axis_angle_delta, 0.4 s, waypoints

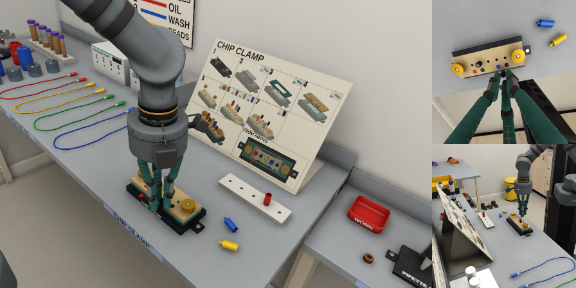R 213 -337 60, 1 0 -100, -56 -83 0, 16. Base. Camera -195 -233 502, 72 -39 -57, -40 -91 10

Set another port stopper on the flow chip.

position: 0.0 0.1 0.3; rotation: 0.10 0.05 0.99 2.1; gripper: 1.1
base: 0.0 0.0 0.0
